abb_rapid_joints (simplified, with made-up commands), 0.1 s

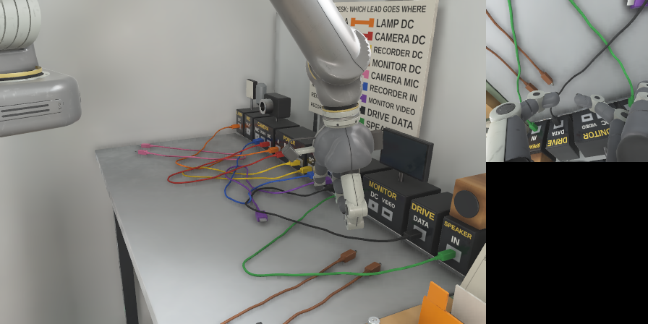R joints 65 50 23 99 -40 33 -82, 476 -437 920, 13 -8 -99, 65 76 2, 24, tips 0 -25 158, 30 123 158, 0 23 160, -30 122 160. Torso joints 878. Base. Camera -113 -824 1267, 62 71 -34, 75 -66 0
MoveAbsJ [64.7,49.7,22.5,99.0,-39.6,33.1,-81.6], v10, fine, tool0;
g_MoveTo 24.0;
Set_thumb [0.0,-24.7,157.9];
Set_index [30.3,123.2,158.4];
Set_middle [0.0,22.6,160.2];
Set_ring [-30.3,121.8,159.7];
Set_torso [878.2];
Set_base [0.0,0.0,0.0];

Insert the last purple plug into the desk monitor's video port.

MoveAbsJ [56.9,45.1,15.4,106.4,-35.0,27.6,-60.1], v400, fine, tool0;
g_MoveTo 26.4;
Set_thumb [0.0,-26.7,157.9];
Set_index [30.3,124.1,157.3];
Set_middle [0.0,24.6,160.2];
Set_ring [-30.3,124.4,156.9];
